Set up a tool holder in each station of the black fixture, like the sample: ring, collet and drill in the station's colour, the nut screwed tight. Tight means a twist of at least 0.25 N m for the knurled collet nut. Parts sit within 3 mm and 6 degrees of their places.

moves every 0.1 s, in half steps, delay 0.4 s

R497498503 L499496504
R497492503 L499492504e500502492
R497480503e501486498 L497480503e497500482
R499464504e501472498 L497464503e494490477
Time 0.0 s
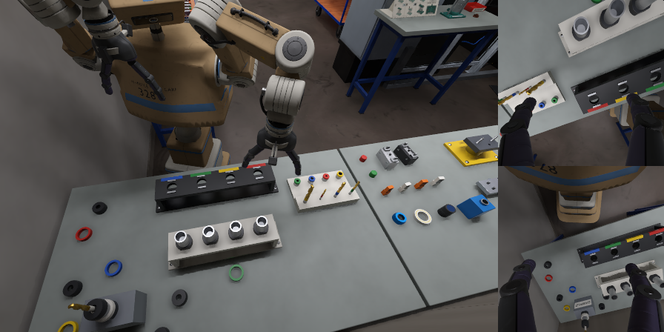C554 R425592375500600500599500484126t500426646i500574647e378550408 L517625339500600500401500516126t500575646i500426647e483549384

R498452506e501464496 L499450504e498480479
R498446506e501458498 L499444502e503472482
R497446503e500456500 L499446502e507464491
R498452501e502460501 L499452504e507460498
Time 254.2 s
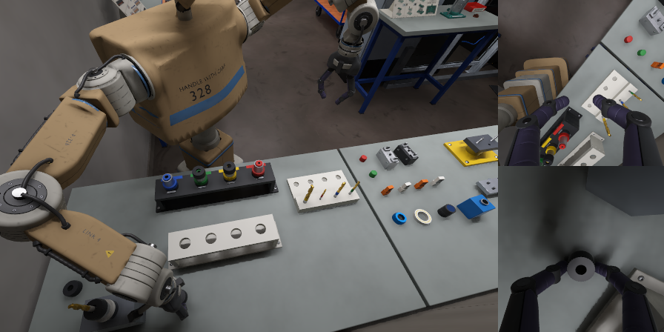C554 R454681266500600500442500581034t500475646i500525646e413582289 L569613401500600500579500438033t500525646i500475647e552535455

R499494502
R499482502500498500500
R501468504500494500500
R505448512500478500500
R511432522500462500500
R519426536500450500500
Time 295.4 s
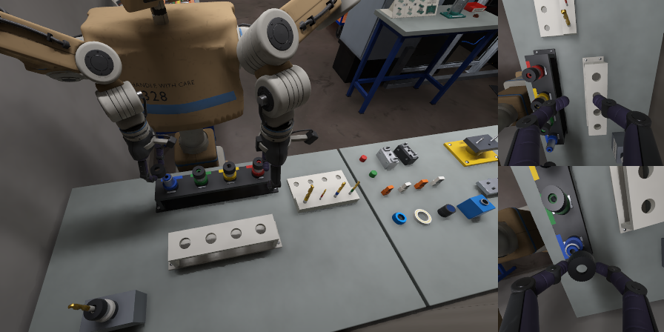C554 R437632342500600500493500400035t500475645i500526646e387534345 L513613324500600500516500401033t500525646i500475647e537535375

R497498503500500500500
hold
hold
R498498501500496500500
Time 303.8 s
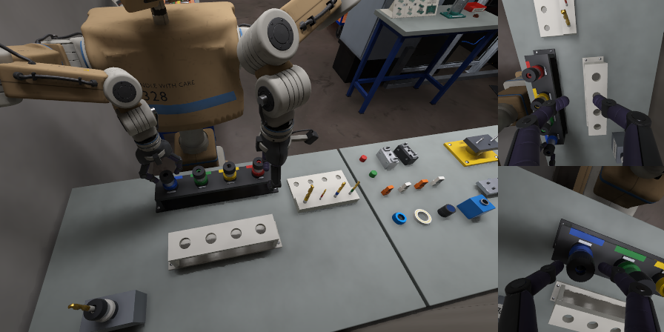C554 R437647346500600500581500558049t500467646i500533647e390552333 L513613324500600500516500401033t500525646i500475647e537535375

R498498501500394500500
R499498502500394500500
R499496502500396500500e504486509
R498496501500396500500
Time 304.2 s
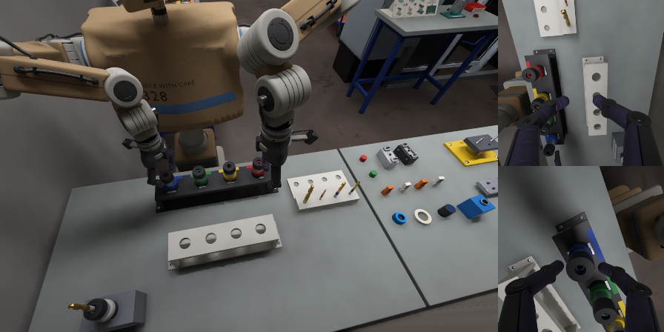C554 R437647346500600500509500600049t500467646i500533647e391549335 L514613324500600500516500401033t500525646i500475647e537535375

R497498503500398500500
R497498503500398500500
R498498501500398500500e504486509
R498498501500396500500
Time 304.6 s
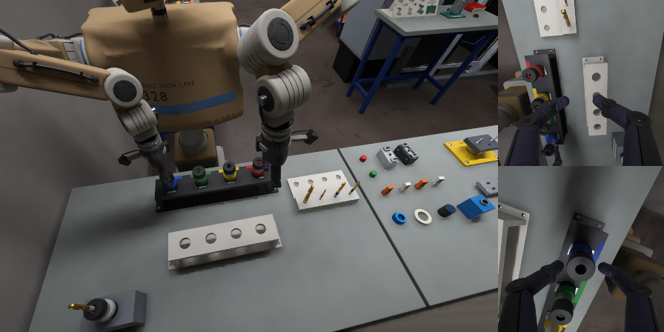C554 R437647346500600500436500577049t500467646i500533647e392547337 L513613324500600500516500401033t500525646i500475647e536535375

R499498504500394500500
R499496502500396500500
R498498501500396500500
R498498501500396500500e504488509
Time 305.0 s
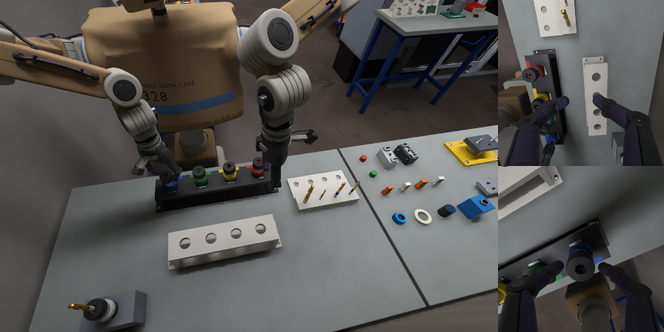C554 R437647346500600500401500511049t500467646i500533647e393544339 L513613324500600500516500401033t500525646i500475647e536535375

R499498502500396500500
R499498502500394500500
R497498503500394500500
R497496503500394500500e504488509
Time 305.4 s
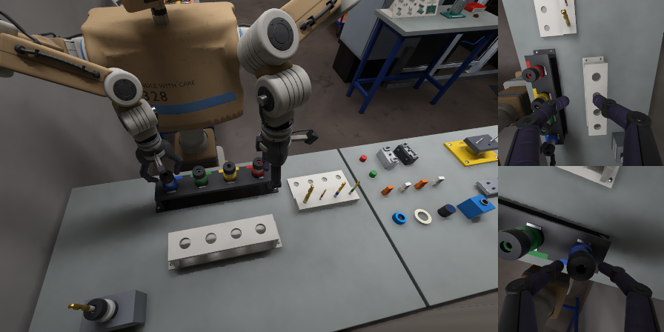C554 R437647346499600499416499446049t500467646i500533647e394543340 L514613324500600500516500401033t500525646i500475647e536535375

R498498501502398501500
R498498501502404501500
R499498502500438500500
hold
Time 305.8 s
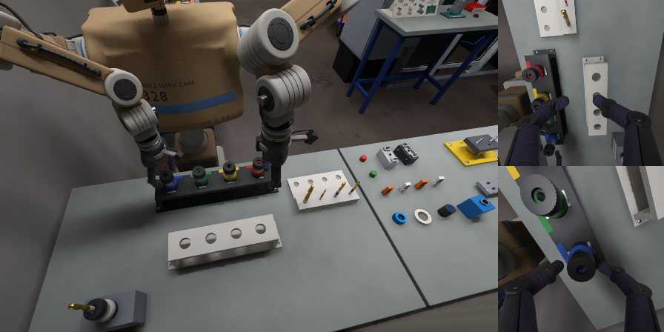C554 R437647346500600499488499401049t500467646i500533647e395539343 L514613324500600500516500401033t500525646i500475647e537535375

hold
Rt500505500i500495500
hold
Rt500505500i500495500
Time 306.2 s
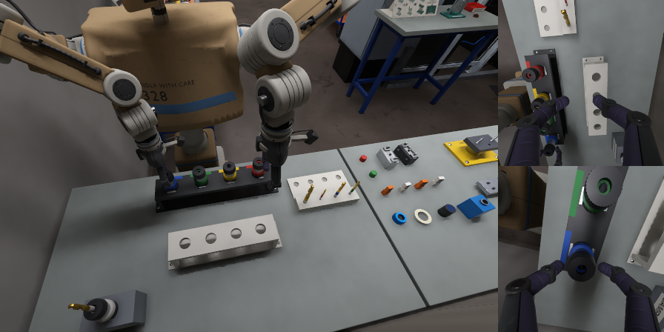C554 R437647346500600499542500409049t500467646i500533647e396538344 L514613324500600500516500401033t500525646i500475647e537535375

Rt500505500i500495500
Rt500505500i500495500
Rt500502499i500496499
Rt500507498i500489497
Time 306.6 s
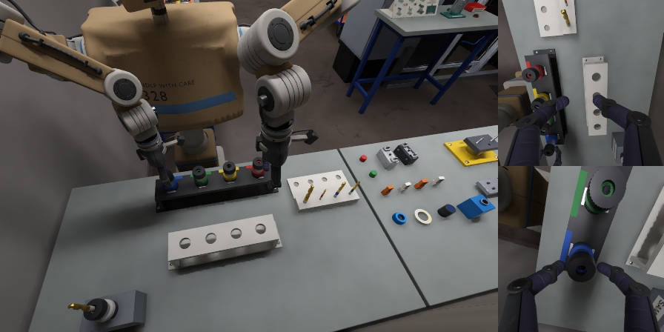C554 R437647346500600499542500409043t500470646i500530647e396538344 L514613324500600500516500401033t500525646i500475647e537535375

R498498501t500512496i500482494
R498498501500506500500t500514496i500480494
R498496501500542500500t500514496i500480494e499502498
R498496501501582498500
R497498503501602498500
R497498503500604500500
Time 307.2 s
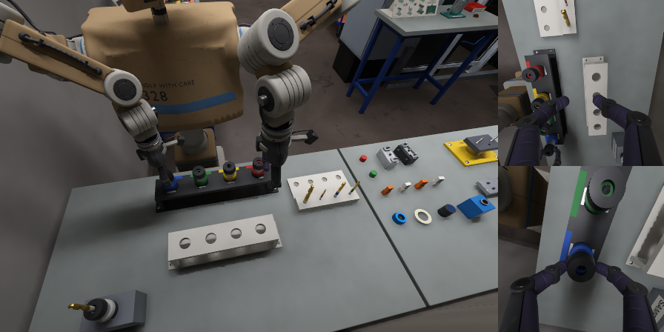C554 R437647346500600499540500409036t500474646i500527646e396538344 L514613324500600500516500401033t500525646i500475647e537535375

R498496501500608500500e498508493
R498496501498606499500
R497498503498604499500
R497498503500604500500
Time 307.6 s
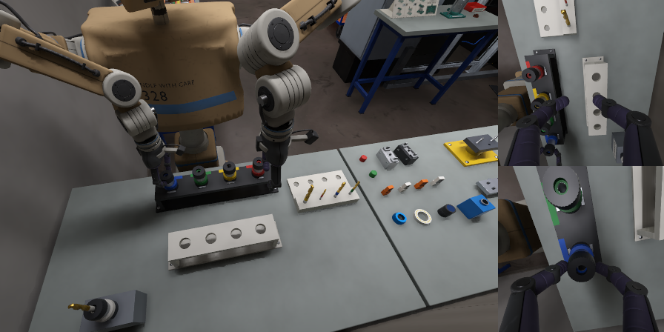C554 R437647346500600500474500403036t500474646i500527646e394541341 L514613324500600500516500401033t500525646i500475647e537535375

R497496503500606500500
R497496503500608500500
R497498503500606500500e496510493
R497498503500604500500
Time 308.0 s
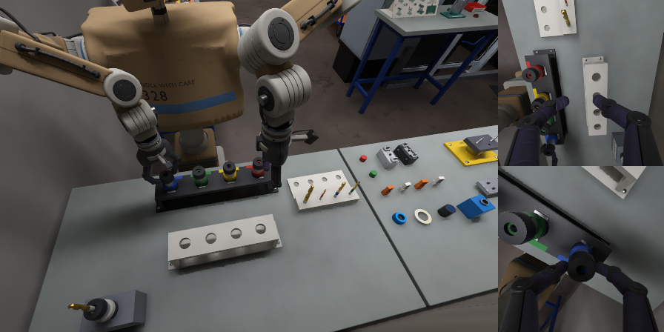C554 R437647346500600499414500449036t500474646i500527646e394543340 L514613324500600500516500401033t500525646i500475647e537535375

R497496503500604500500
R497498503500608500500
R497498503500608500500
R499498504500606500500e498510493
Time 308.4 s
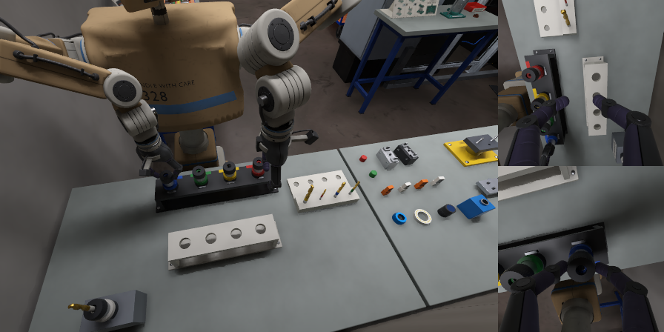C554 R437647346500600500403500524036t500474646i500526646e393545338 L514613324500600500516500401033t500525646i500475647e537535375

R499496504500604500500
R499496504500604500500
R499498502500606500500
R499498502500606500500e498512493
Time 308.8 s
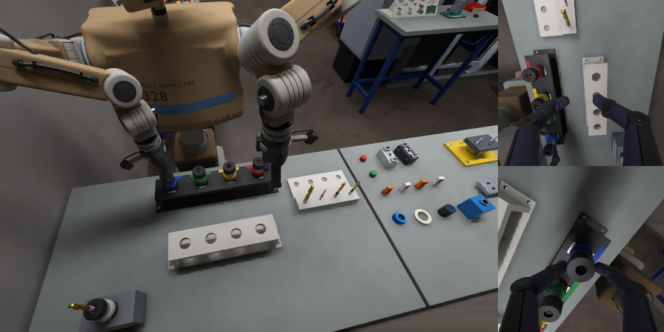C554 R437647346500600500450500586036t500474646i500526646e392548336 L514613324500600500516500401033t500525646i500475647e537535375

R499498504500604500500
R499496504500606500500
R499496502501606498500
R499498502498606499500e498510493
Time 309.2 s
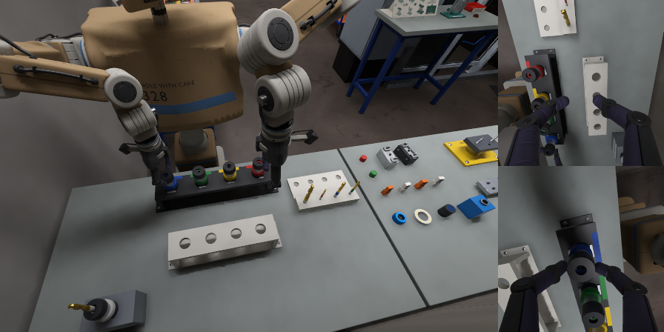C554 R437647346500600500524500597036t500474646i500526646e391550334 L513613324500600500516500401033t500525646i500475647e537535375

R499498504500606500500
R499496502500604500500
R499496502500606500500
R499498502498606499500e497508495
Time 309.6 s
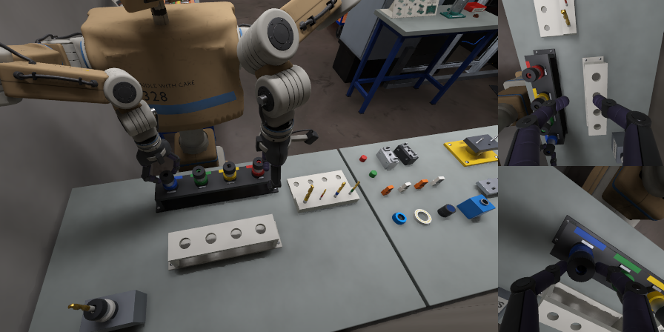C554 R437647346500600500586500551036t500474646i500526646e391553333 L513613324500600500516500401033t500525646i500475647e537535375

R498498501498606499500
R498496501500598500500
R498496501501564498500
hold
